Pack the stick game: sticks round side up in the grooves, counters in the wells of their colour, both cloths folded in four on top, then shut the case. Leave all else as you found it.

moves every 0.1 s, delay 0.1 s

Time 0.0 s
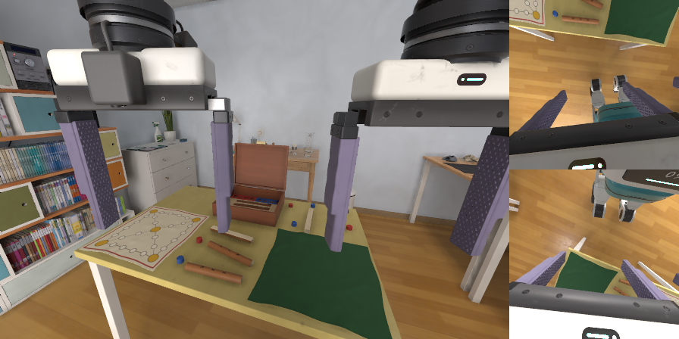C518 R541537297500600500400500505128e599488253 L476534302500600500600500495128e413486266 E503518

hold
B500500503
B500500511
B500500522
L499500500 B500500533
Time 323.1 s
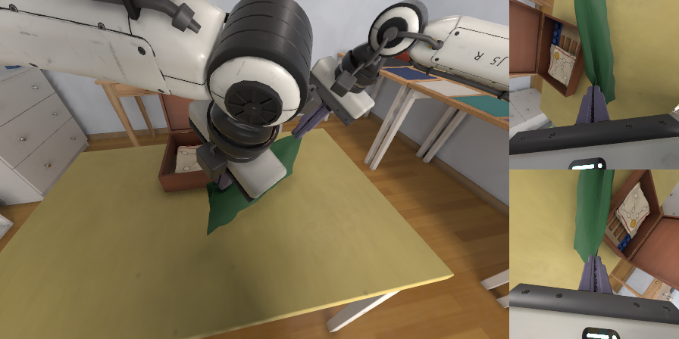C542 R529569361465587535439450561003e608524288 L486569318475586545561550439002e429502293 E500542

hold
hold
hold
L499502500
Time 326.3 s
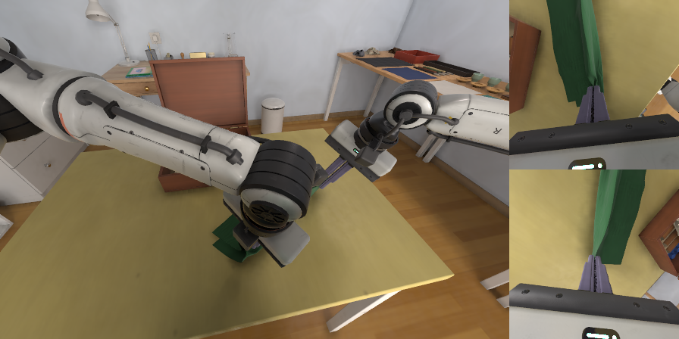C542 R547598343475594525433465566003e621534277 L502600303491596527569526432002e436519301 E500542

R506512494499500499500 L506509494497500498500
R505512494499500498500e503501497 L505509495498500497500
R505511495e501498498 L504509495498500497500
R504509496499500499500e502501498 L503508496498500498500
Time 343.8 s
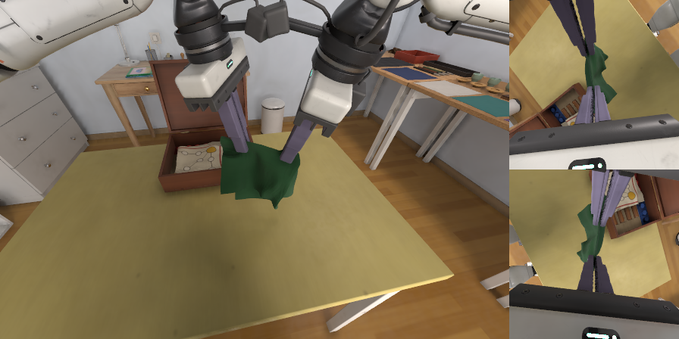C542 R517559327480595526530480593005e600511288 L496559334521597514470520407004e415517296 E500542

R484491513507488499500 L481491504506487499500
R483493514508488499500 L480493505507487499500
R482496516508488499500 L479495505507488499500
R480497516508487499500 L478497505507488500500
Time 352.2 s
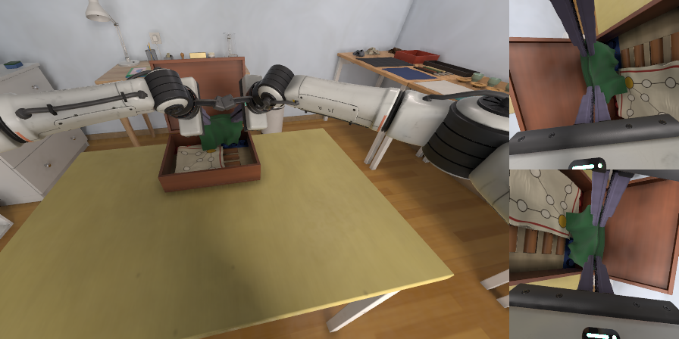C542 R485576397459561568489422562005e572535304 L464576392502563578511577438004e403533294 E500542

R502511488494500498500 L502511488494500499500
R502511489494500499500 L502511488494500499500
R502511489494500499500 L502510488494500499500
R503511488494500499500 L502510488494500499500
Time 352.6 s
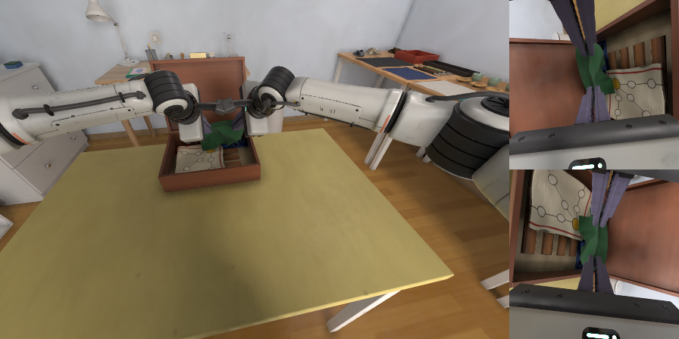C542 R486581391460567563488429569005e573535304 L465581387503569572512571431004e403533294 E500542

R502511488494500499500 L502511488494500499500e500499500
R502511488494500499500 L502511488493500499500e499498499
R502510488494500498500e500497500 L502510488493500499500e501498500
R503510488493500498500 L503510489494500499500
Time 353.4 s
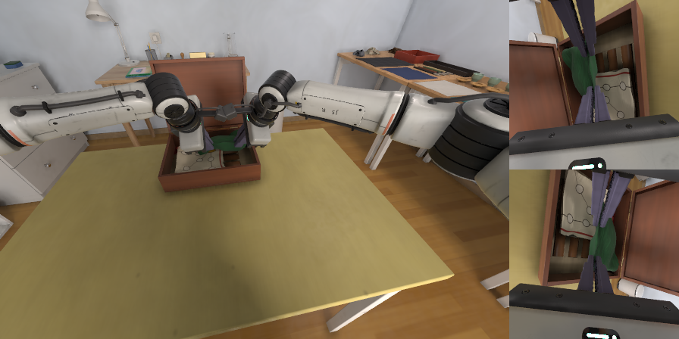C542 R488591380463579548485444581005e574536303 L467590376505582557515556418004e402534294 E500542

R501508490494500499500 L502509490494500499500
R502508490494500499500 L502509490494500499500
R502509491495500499500 L502509490494500499500
R502509491495500499500 L502508491494500499500
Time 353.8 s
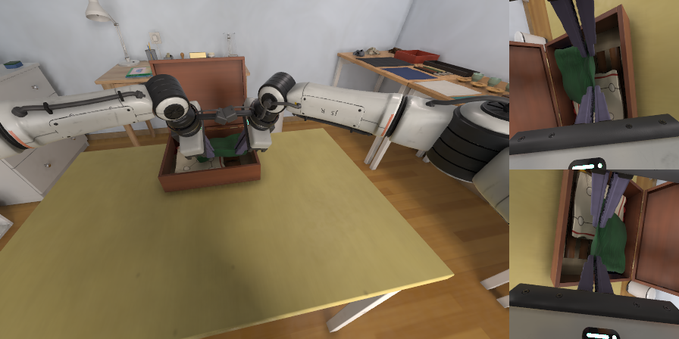C542 R489594376464584541485451586005e573536303 L468594372507586551516549414004e402535294 E500542

R501508491495500498500 L502507492495500499500
R501506492495500499500 L501506493496500499500
R501504495 L500505494497500500500
R501503497498500500500 L500503497498500500500
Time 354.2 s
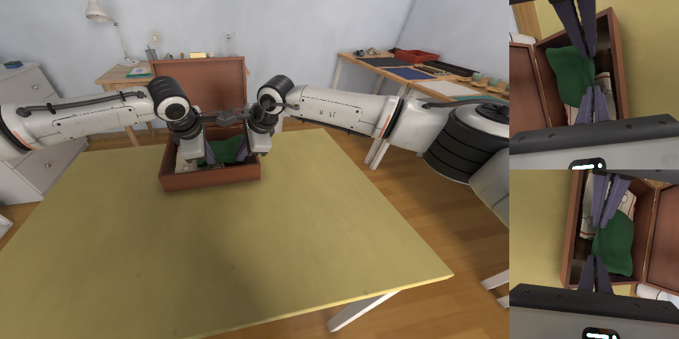C542 R489597373465587535484458589005e573537304 L468597369508589544516542411004e403536294 E500542

hold
L500500499499500500500
hold
hold
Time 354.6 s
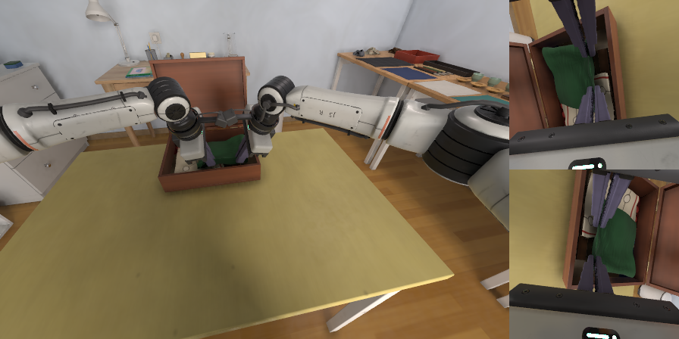C542 R490598372465588534484459590005e573538304 L468598368508590542516541410004e403536294 E500542

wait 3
L500501499
R500501499 L500502499
R501502498 L500503498
R501503498 L500503498
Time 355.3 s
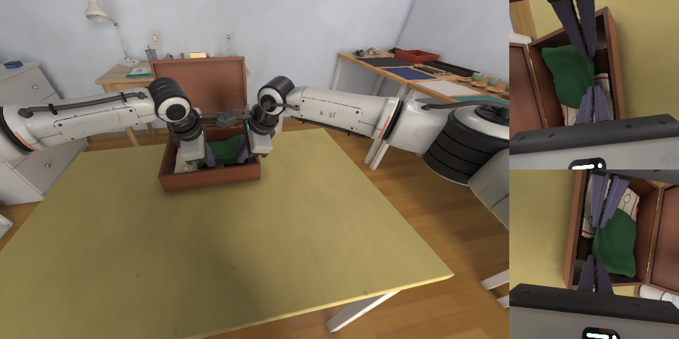C542 R490598372465588534484459590005e573538304 L468598368508590542516541410004e403536294 E500542

R500503498 L500502498
R500502499 L500502498
hold
hold
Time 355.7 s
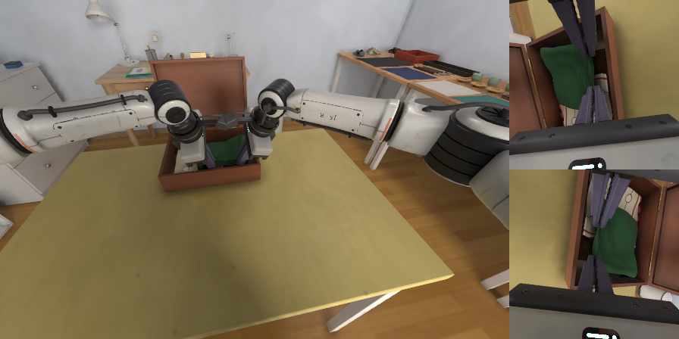C542 R490599371465588534484459590005e574538304 L469599367508590542516541410004e402536294 E500542

hold
R500500500500500499523 L500500500500500500524
hold
hold
L500501500
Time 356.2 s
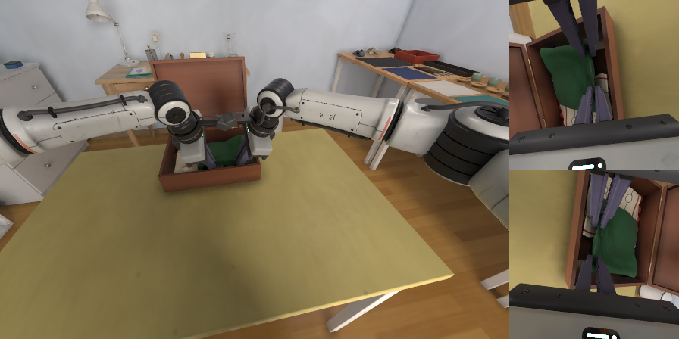C542 R490599371466588534484459590028e573538304 L469599367508590543516541410027e402536294 E500542

R500500500
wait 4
R501498499 L500497499
R502494498 L499494498
R504489496 L499489495
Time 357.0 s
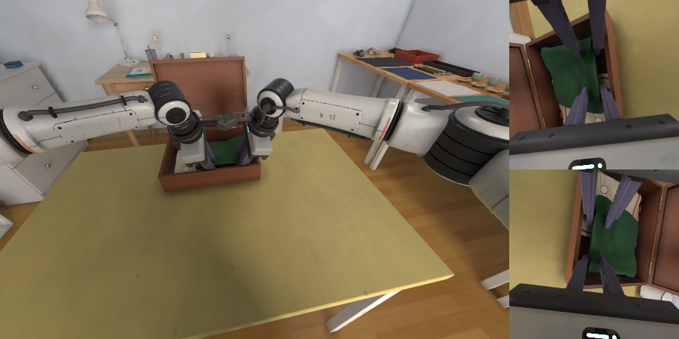C542 R490599371466588534483459590028e573538303 L469599366508590542516541410028e402536294 E500542

R506485494500500501500 L499484493
R507482493 L499481491
R508481492 L498480490
R508480492 L498480490e495486495
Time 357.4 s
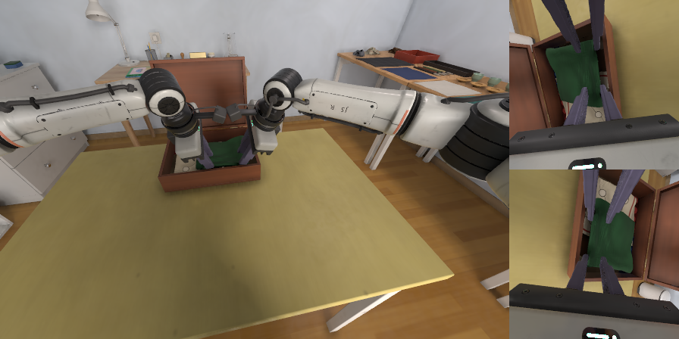C542 R492593368465587534484459590028e577535303 L468592364508590543516541410028e400534293 E500542

R508480493 L499479491e495487495
R507482493 L499480492
R506484493 L498484492
R504488495 L499488494
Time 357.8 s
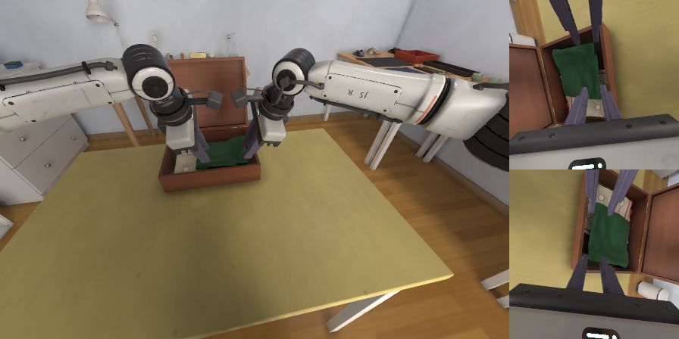C542 R496584365465587534484459590028e583530301 L467583359508590543516541410028e398528290 E500542

R503492498 L499493496
L500497499
L500499500
hold
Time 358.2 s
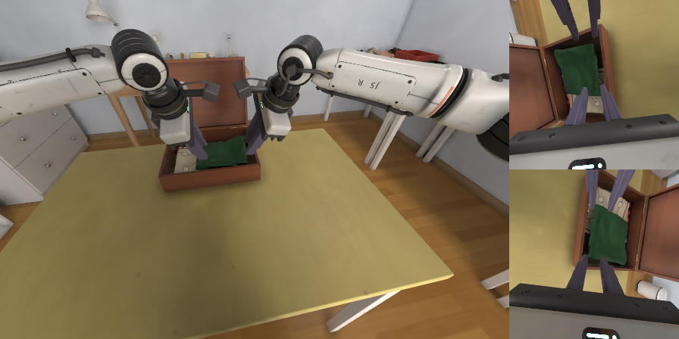C542 R497581364465587534484459590028e584529301 L467580358508590543516541410028e398528290 E500542

R500500499
hold
L500500500500500500540
R501500500 L499500501501501500540
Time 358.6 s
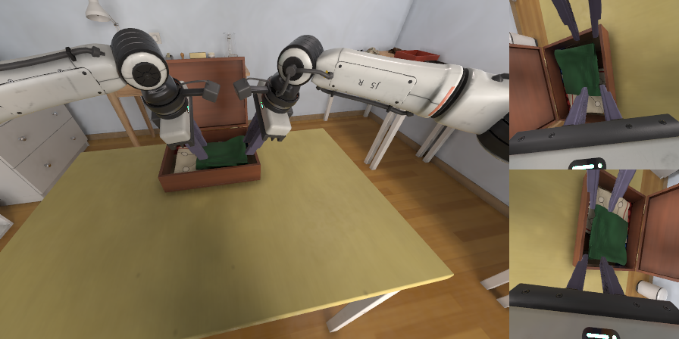C542 R497581364465588534484459590028e584529300 L467580358508590542516541410028e398527290 E500542

R503500500 L499499502502503499540
R505500499 L498498503503505499540
R508500499 L496497504505506499540
R511499499 L495497506507508498540
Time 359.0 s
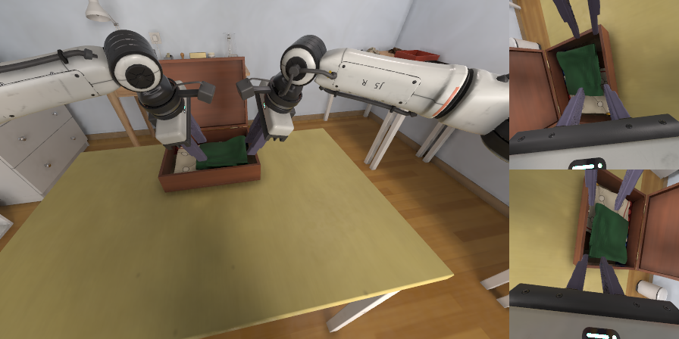C542 R499581363465587534484459590028e585529300 L466579359511588545512544411055e396528289 E500542

R512499498 L494496508508510498540
R514499497 L493495509509512498540
R515499497 L493495508510513498535
R515498498 L493494508510513497500
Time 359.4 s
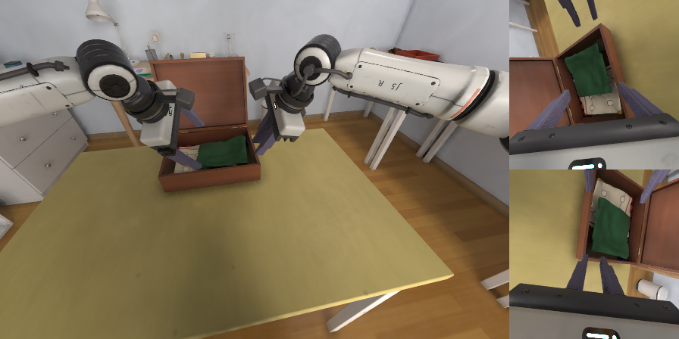C542 R505580362465587534484459590028e590529299 L463577362522582553499555416121e389531284 E500542

R515499498 L493494508510512497500
R516499498 L493495508509512498500
R516499498 L494495508509513498500
R515499498 L493494508510513497500
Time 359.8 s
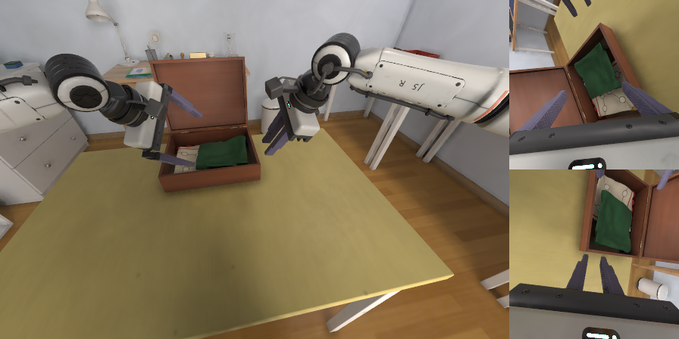C542 R511580361465587534484459590028e595529296 L461575366535572559486567427128e382535277 E500542

R515499498 L493494508510513497500
R515499497500500500500 L493494508510513498500
R516499498 L494494507510513498500
R516499498 L493494506510513497500
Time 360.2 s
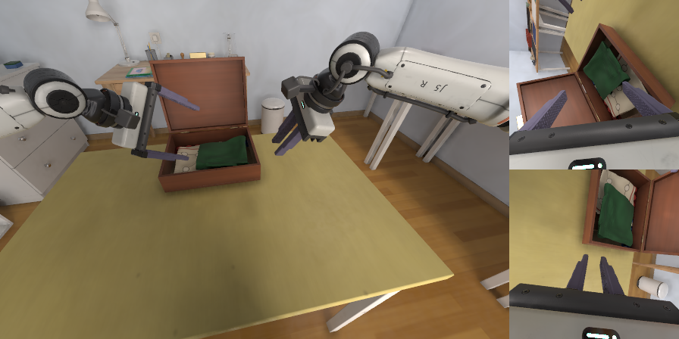C542 R518579360465587534484459590028e601530293 L457572369550562561476577442128e377539271 E500542

R515499498 L493494507510513497500
R515499498 L493494507510513498500e497507495
R515499497e511497492 L493494507510513498500
R515498497 L494496507510512498500
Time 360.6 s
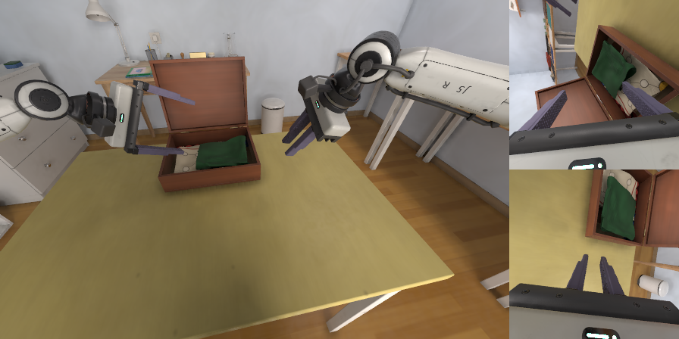C542 R525579359465587534484459590028e606530290 L454569372564550558469586459128e375543268 E500542

R515498498 L496500507510512498500
R515500498 L502512508508509498500
R513500498 L508522509505505499500
R511499498 L510523508502502500500
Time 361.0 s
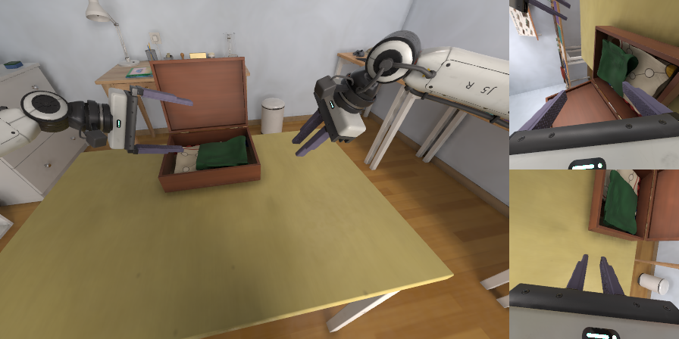C542 R531578358465587534484459590028e610530287 L454573375574541553467591475128e377550269 E500542

R509499499 L508519506
R506499500 L505514504
R504500500 L503508503500500500500
L502504501
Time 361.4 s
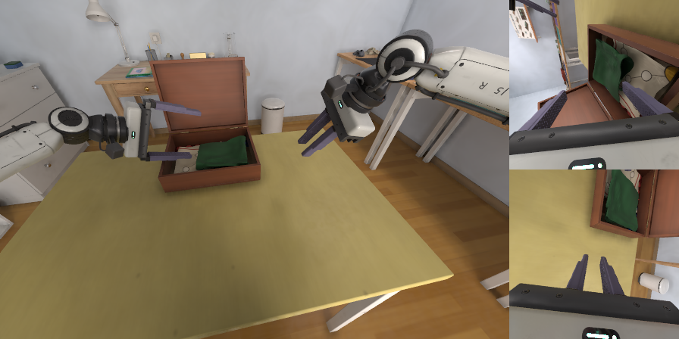C542 R535578358465587534484459590028e613531285 L457580378574541553467591476128e380554272 E500542

hold
L500500500
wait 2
L501500501
L501501501
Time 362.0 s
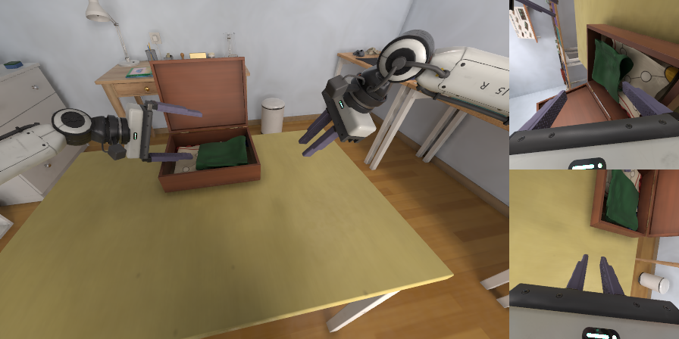C542 R535578358465587534484459590028e613531285 L457581378575541553467591476128e380555272 E500542

L501503502
L502504503
L503504503
L503504503
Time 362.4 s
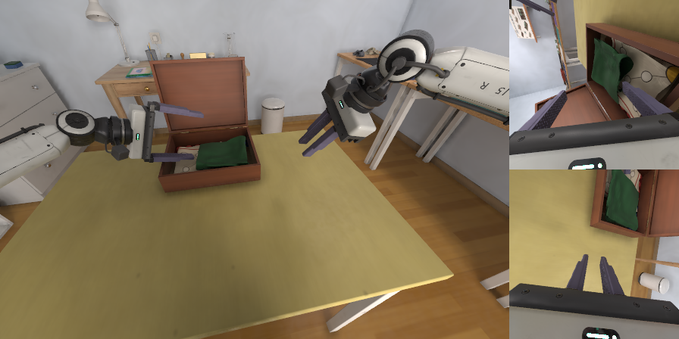C542 R535578358465587534484459590028e613531285 L458582379575541553467591476128e381556273 E500542

L503504503
L503503503
L503503503
L504503503
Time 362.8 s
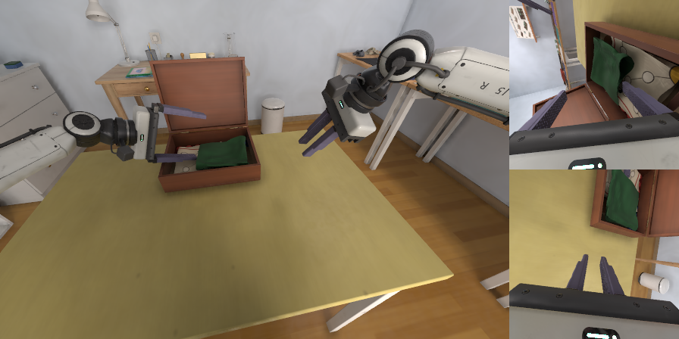C542 R535578358465587534484459590028e613531285 L459583381575541553467591476128e382556275 E500542

L505502503
L505501503
L504501503
L504501503
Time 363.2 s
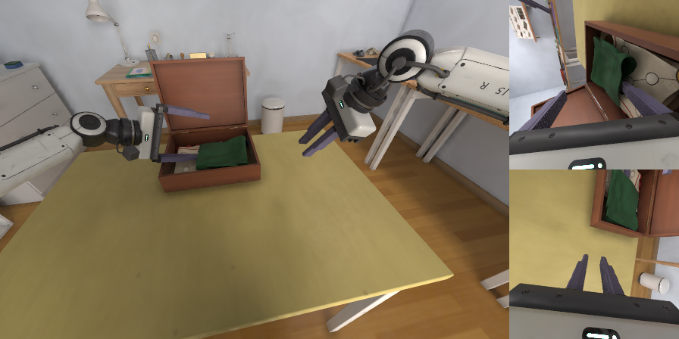C542 R535578358465587534484459590028e613531285 L462584382575541553467591476128e384557276 E500542

L504501503
L505501504
L505501504e503497504
L504501504
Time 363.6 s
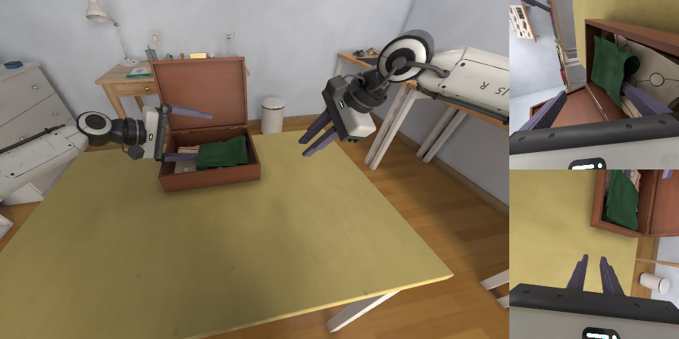C542 R535578358465587534484459590028e613531285 L464585384575541553467591476128e386557278 E500542

L503500504
L503501504
L503500505
L503500505
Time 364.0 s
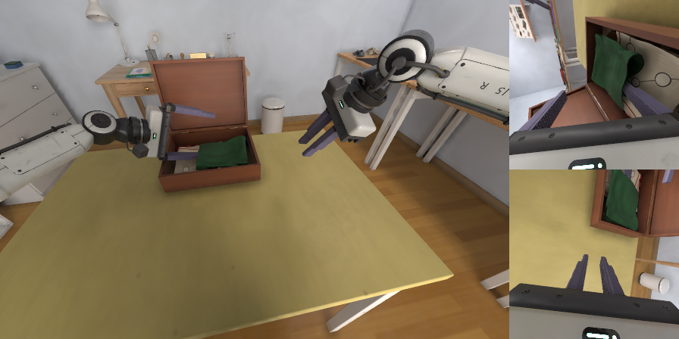C542 R535578358465587534484459590028e613531285 L465585385575541553467591476128e387557280 E500542

L502500505
L501500505
L500500506
L500500506
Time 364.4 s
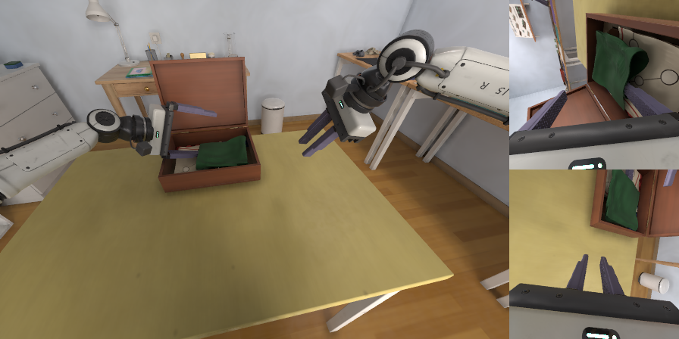C542 R535578358465587534484459590028e613531285 L466585388575541553467591476128e389557281 E500542

L500499506
L499499506
L499500506
L499500506
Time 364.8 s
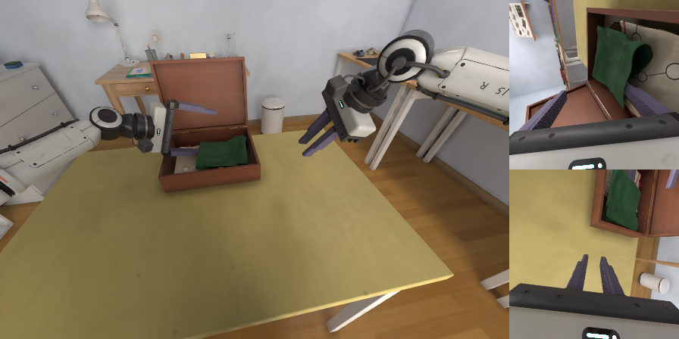C542 R535578358465587534484459590028e613531285 L465585390575541553467591476128e391557283 E500542

L499500505
L499500505
L499500506
L499500506
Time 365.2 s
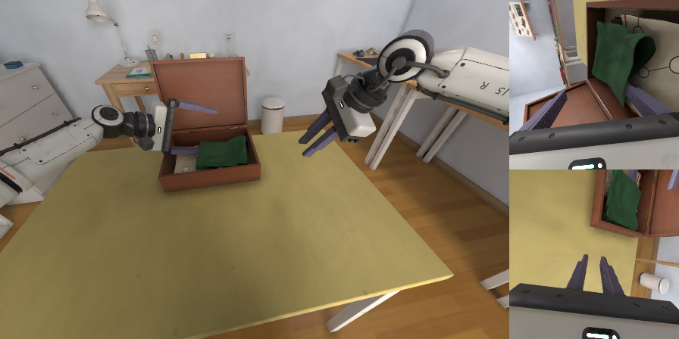C542 R535578358465587534484459590028e613531285 L465585393575541553467591476128e393558285 E500542

L499500506
L499500506
L499500505
L500500503
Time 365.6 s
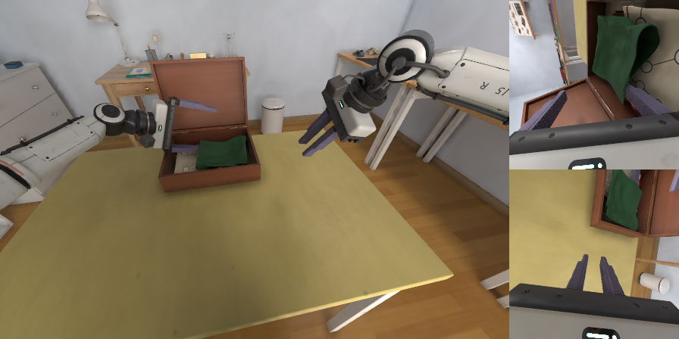C542 R535578358465587534484459590028e613531285 L465585395575541553467591476128e396558287 E500542

L500500502
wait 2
L500500500
L499500501
L499500503
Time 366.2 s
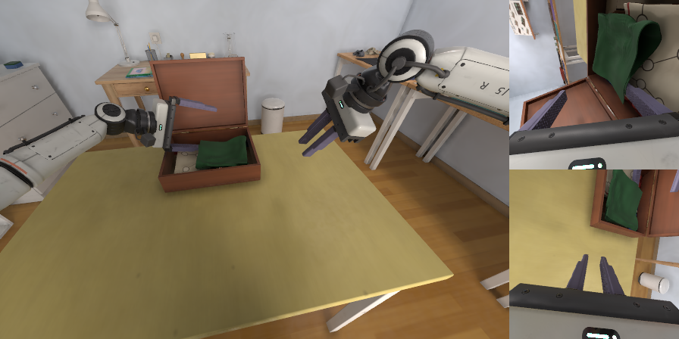C542 R535578358465587534484459590028e613531285 L465585396575541553467591476128e396558287 E500542

L499500504
L499500505
L499499505
L499499505
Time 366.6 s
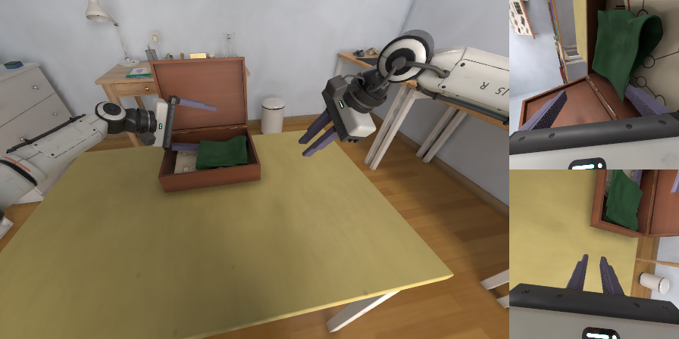C542 R535578358465587534484459590028e613531285 L464585397575541553467591476128e398558288 E500542

L498500505
L498501506
L498500506
L498500505
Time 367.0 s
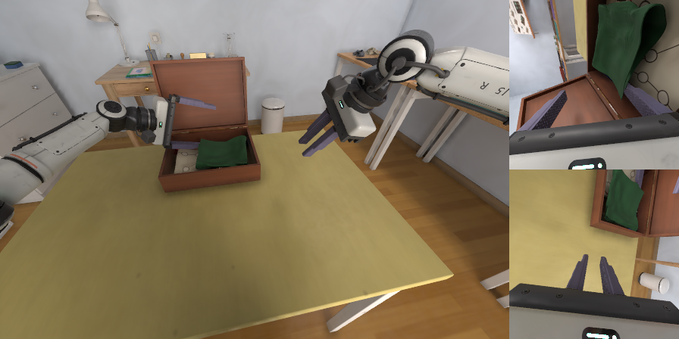C542 R535578358465587534484459590028e613531285 L463585400575541553467591476128e400558290 E500542

L496500504
L496499504
L496499503
L495500503
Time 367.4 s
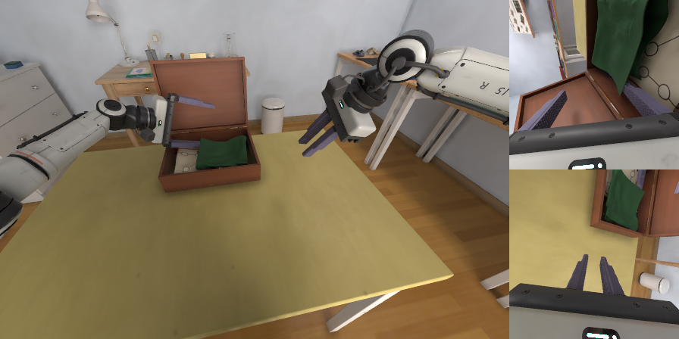C542 R535578358465587534484459590028e613531285 L462585402575541553467591476128e402557292 E500542

L494500502
L494499502
L495499501
L495499500
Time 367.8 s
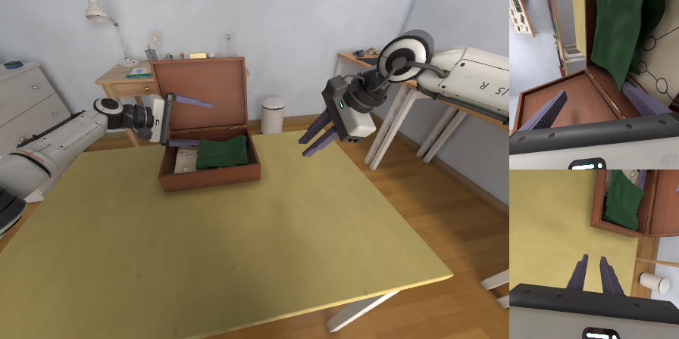C542 R535578358465587534484459590028e613531285 L460584403575541553467591476128e403557292 E500542

L494499499
L494499499
L495499499
L495499499
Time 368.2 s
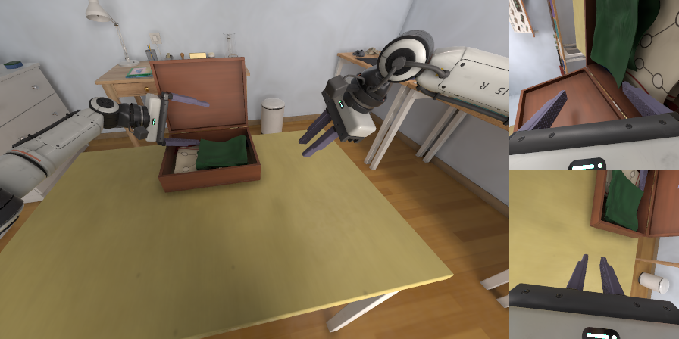C542 R535578358465587534484459590028e613531285 L457584402575541553467591476128e402557292 E500542

L494499499
L495499498e495496498
L495499498
L495498498
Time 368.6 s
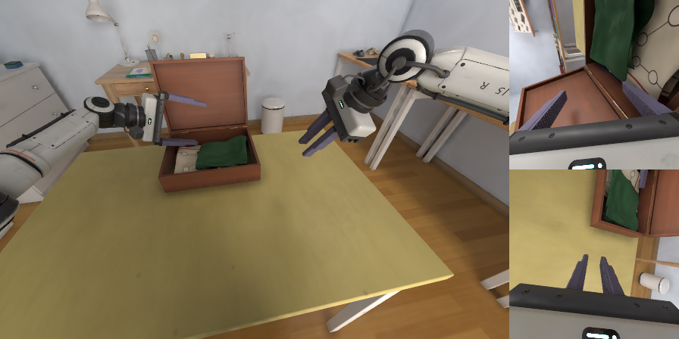C542 R535578358465587534484459590028e613531285 L455583402574541553467591476128e401556291 E500542

L495497498
L496496498
L497496497
L497497497
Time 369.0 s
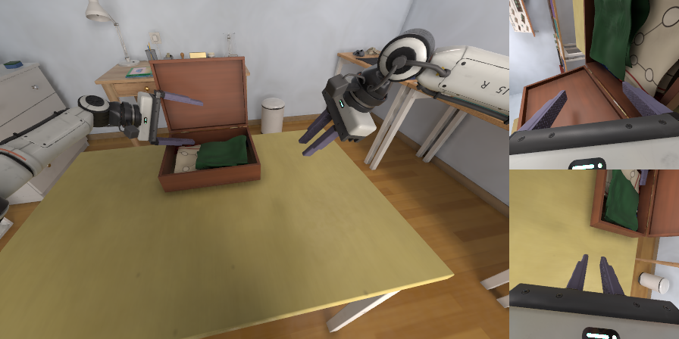C542 R535578358465587534484459590028e613530285 L453582401574541553467591476128e399555290 E500542

L497497497
L497496497
L497496497
L497496497
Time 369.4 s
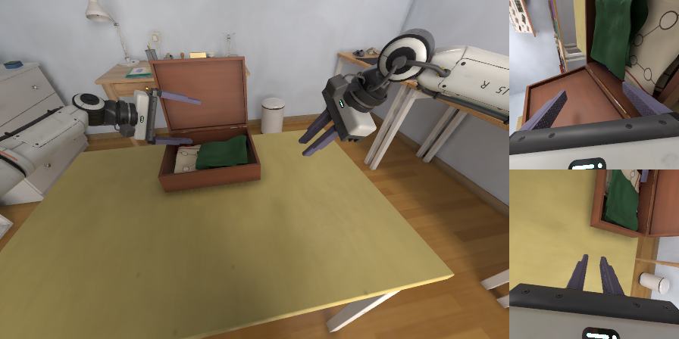C542 R535578358465587534484459590028e613530285 L452580400574541553467591476128e397554289 E500542

L497496497
L497496497
L498496498
L498496498
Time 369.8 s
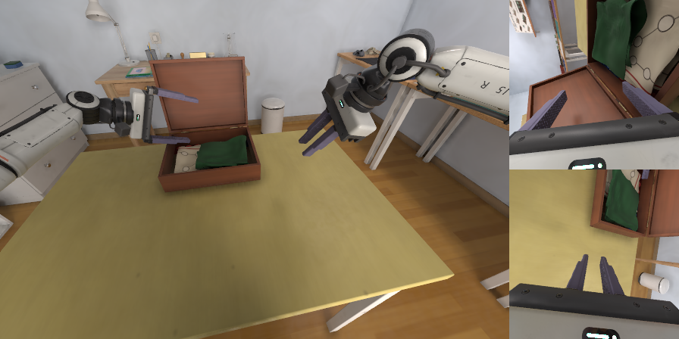C542 R535578358465587534484459590028e613530285 L450579398574541553467591476128e395554288 E500542

L498497498
L498498498
hold
hold
